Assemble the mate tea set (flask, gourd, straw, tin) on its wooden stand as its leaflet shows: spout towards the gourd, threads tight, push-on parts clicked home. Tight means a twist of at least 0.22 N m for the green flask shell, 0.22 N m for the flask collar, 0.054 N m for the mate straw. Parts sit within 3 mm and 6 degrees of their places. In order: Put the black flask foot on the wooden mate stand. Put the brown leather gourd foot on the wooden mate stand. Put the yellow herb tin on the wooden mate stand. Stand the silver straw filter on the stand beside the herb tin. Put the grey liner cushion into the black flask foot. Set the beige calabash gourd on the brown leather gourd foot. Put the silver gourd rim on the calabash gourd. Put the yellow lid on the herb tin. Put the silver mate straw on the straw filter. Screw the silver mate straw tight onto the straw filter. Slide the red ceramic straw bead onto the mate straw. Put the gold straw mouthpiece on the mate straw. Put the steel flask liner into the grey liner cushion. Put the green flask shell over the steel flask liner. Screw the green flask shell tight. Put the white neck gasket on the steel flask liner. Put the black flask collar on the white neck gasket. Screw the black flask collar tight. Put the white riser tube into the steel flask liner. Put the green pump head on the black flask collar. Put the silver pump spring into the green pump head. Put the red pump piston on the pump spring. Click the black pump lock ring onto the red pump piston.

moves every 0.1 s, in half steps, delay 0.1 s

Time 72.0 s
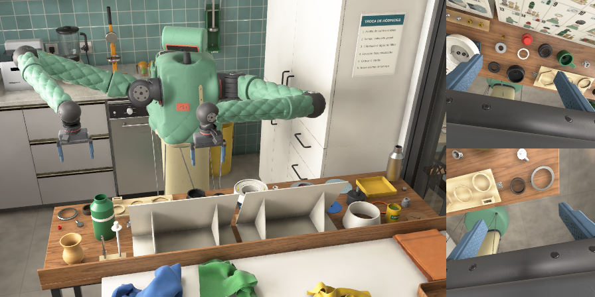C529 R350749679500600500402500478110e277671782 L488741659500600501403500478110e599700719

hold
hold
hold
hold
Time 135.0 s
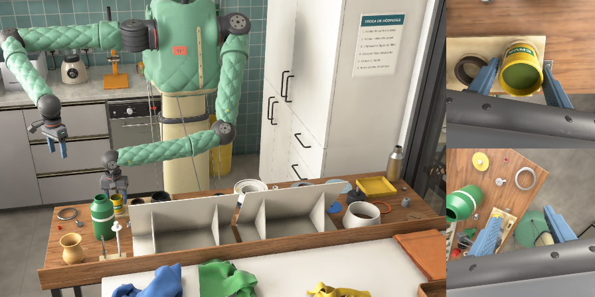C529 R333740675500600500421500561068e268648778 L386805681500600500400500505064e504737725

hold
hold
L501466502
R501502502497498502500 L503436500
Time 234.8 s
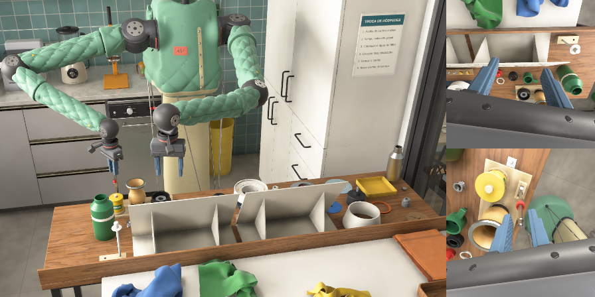C529 R382772697500600500432500573025e278668749 L456714595500600501400500505064e534677695

R543460495e519516465
R573488486e537544435
R598506480500500500506e557568414
R612518478e570578405
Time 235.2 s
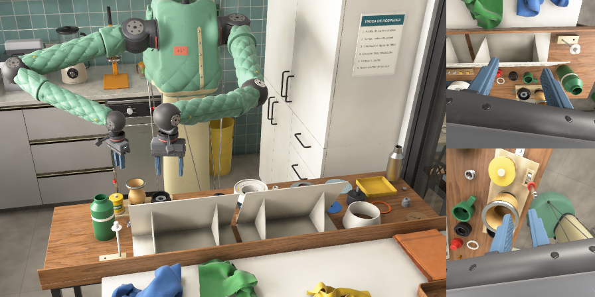C529 R396768694500600500432500573025e284675738 L457714595500600501400500505064e534677695

R611522481e577574407
R607524482
R608524483
R608526483
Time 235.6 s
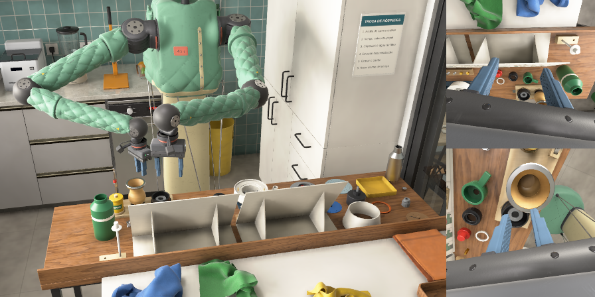C529 R420774690500600500432500573031e301691720 L457715594500600501400500505064e534677695

R609526482
R611528481e598560431
R608528480e599552436
R607528479e600550445
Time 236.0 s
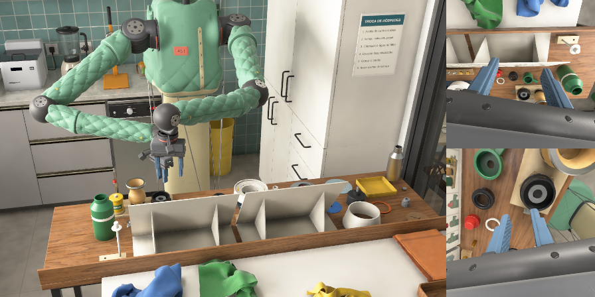C529 R443780685500600500432500573031e321703706 L457714595500600501400500505064e534678695

R608526480e602548451
R607524482e601544456
R607526482e606544460
R608528480e609540463
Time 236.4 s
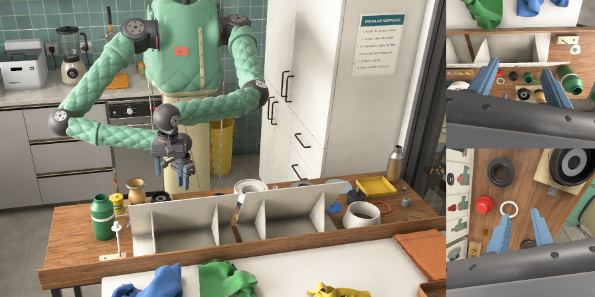C529 R466787680500600501432499573031e343713696 L457714595500600501400500505064e534677695

R608530480e608536469
R606534480e608534476
R602538482e607534482
R596546484e603534487
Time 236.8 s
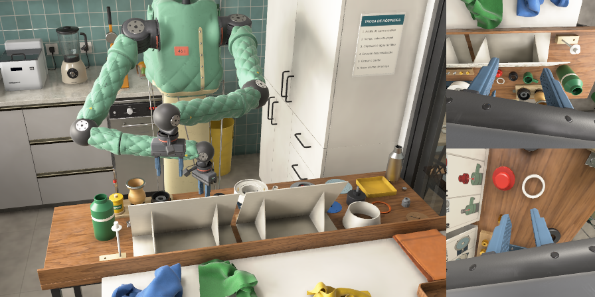C529 R488795676500600501432499573031e365720691 L457714595500600501400500505064e534677695

R585552485e593532494
R558550489
R531542495
R510524500
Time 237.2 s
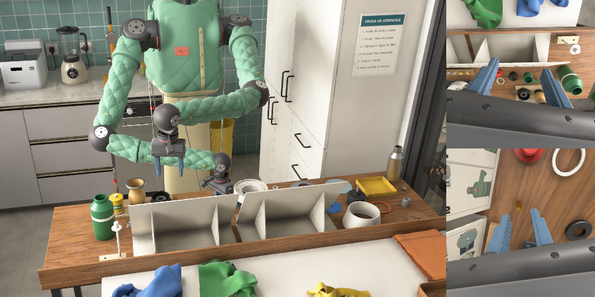C529 R502805673500600501432500573031e379726691 L457714595500600501400500505064e534677695

hold
hold
hold
R502518503498500501500
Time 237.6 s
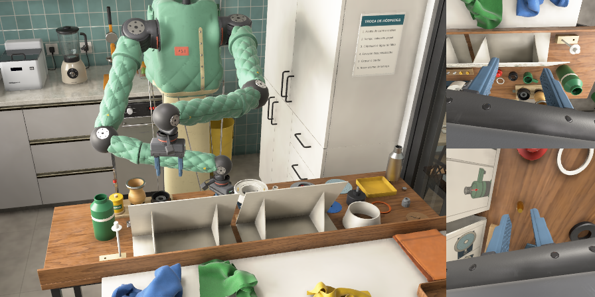C529 R502806673500600500432500573031e379727691 L456714595500600500400500505064e534677695

R504540502
R502546503
R501538502e516512506
R500532503
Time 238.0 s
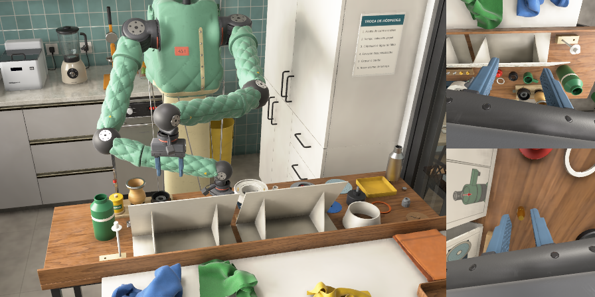C529 R502816673500600500432500573031e381730693 L457714595500600501400500505064e534677695

R500520500
R500508503
hold
R501496502500500500477
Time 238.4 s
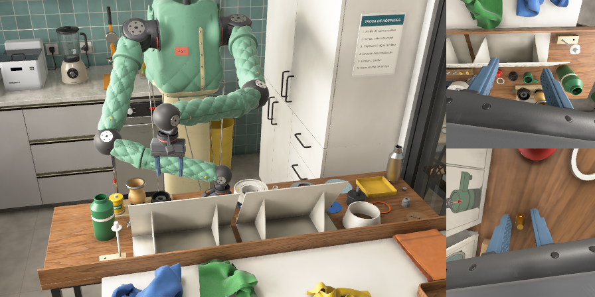C529 R502819673500600500432500573031e381731694 L456714595500600501400500505064e534677695

hold
hold
hold
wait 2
R489472505
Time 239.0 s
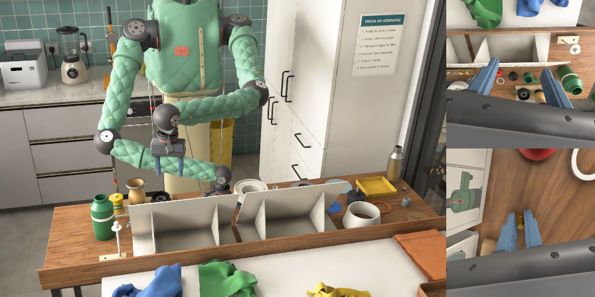C529 R502819673500600500432500573012e381731694 L457714595500600501400500505064e534677695

R472448509
R444436515e444472493
R422440521e424466497
R407444521e412466503
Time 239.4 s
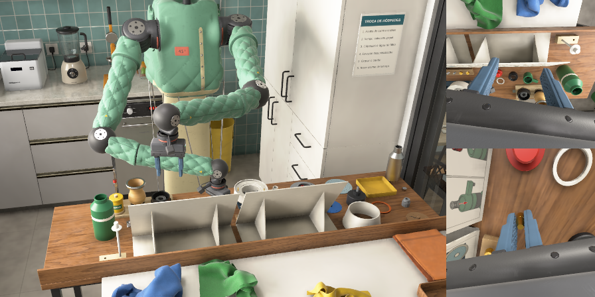C529 R493809675500600499432501573012e368725693 L456714595500600501400500505064e534677695

R406448522e412468510
R404450523e411466516
R402450524e409462520
R402454524e408460523
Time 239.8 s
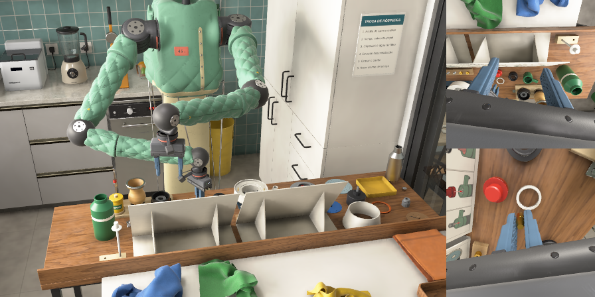C529 R472798679500600499432501573012e347718697 L456714595500600500400500505064e534677695

R401452523
R403452522
R402454524
R404454523e416448537
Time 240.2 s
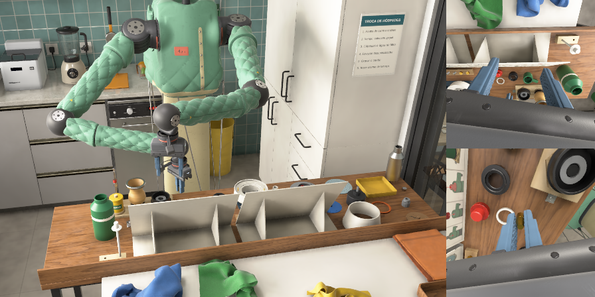C529 R451788683500600500432501573012e326708704 L456714595500600501400500505064e534677695

R404454523e415442540
R406454522e417442546
R404454523e417442553
R404452523e420438556
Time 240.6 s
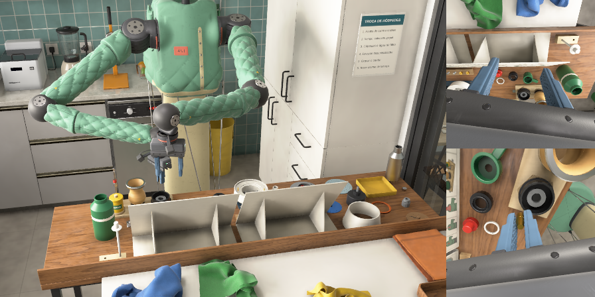C529 R430778688500600500432501573012e307695715 L456714595500600501400500505064e534677695

R404454523e425436560
R404454523
R403454522
R402456524
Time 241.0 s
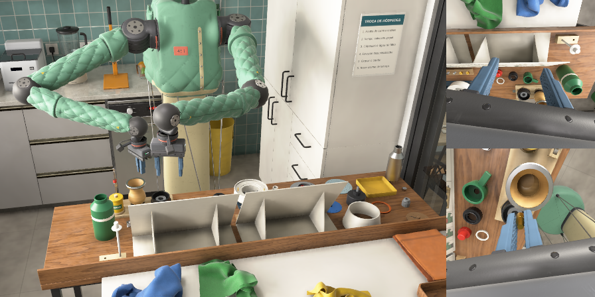C529 R408769692500600500432500573012e290680730 L456714595500600501400500505064e534677695

R404460523
R410468521
R421480519
R449502514
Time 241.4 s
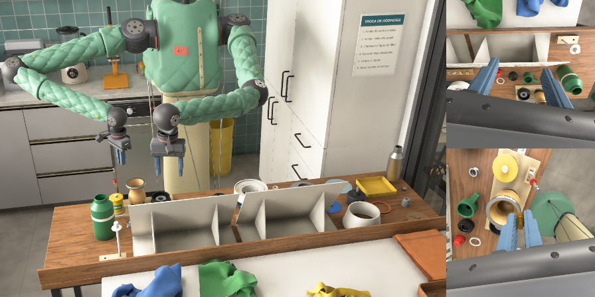C529 R388762696500600500432500573012e278666747 L456714595500600500400500505064e534677695

R473518507
R492516503
R500504503
hold
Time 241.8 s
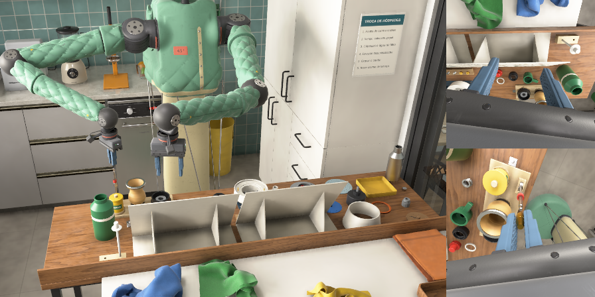C529 R382764697500600500432500573012e277664750 L457715595500600501400500505064e534677695

hold
hold
hold
R502510503
